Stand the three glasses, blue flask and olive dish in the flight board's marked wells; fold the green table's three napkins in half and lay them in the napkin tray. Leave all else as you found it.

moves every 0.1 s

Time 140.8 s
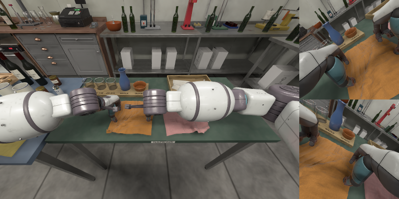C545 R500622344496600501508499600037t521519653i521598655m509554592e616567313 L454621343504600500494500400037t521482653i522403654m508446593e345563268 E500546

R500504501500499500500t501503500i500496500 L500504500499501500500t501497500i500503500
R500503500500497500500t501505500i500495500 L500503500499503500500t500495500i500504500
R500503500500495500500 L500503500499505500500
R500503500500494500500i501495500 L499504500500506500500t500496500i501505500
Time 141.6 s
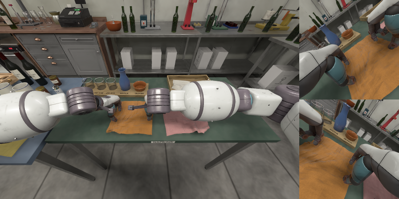C545 R500622344496600500496499600029t522524654i522593655m509554592e620566311 L454621343504600500483500401031t524478653i522407655m508446593e344562265 E500546

R500504499500494500500t499505499i501494500 L499504501499506500500t498495500i501505500
R500503500500494500500t498505500i501494500 L499503501500506500500t498495500
R499504500499494500500t499504500i501493500 L500503500500506500500t499496500i500504500
R500504500499494500500t499504500i501493500 L500504500499506500500t499495500i501505500
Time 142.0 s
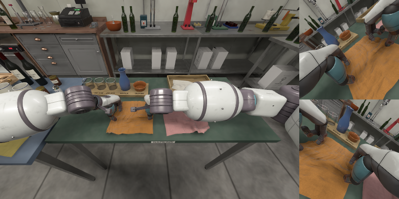C545 R500622344496600501489499599023t522528654i522589655m509554592e622565310 L454621343504600499475500403026t523474654i522410655m508446593e343561264 E500546

R500504500500494500500t499505500i501493500 L500504501500506500500t499495499i501505500
R500504499500494500500t499505500i501492500 L499504501500506500500t499494499
R500504499500494500500t499505500i501491500 L500503500500506500500t499499500i501505500
R501504501500494500500t499506499i501492499 L500503500499506500500t499501500i500506500
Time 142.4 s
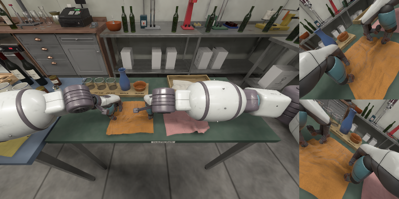C545 R500621344496600501481498598017t522531654i522584656m509554592e624564308 L454621343504600499468501405021t522470653i522412655m508446593e342560263 E500546

R501504500499494500500t499506499i501490499 L500504500499506500500
R501504501500494499500t499506499i501491499 L500504500499506500500i501507500
R501503501500494500500t499505500 L500504499500506500500i501508500
R501504499500494500500t500504500i501493499 L500504499499506501500i501508499
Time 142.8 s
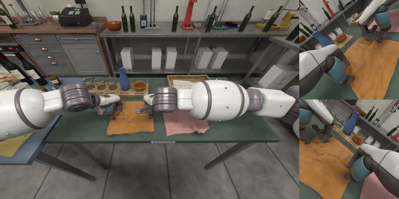C545 R500621345496600501474498596008t522536653i523576656m509554592e626563307 L454621344504600500461501408022t522472653i522414656m508446593e341559262 E500546

R500504499499494500500t500504500i501493499 L500504499499506501500i502509499
R500504499499494499500t500505500i501493500 L500504499499506500500i502510499
R500503500500494500500t500504500i501495500 L499504500499506500500
R500504500500495500500t499505500i501494500 L499504500500506500500i501507499
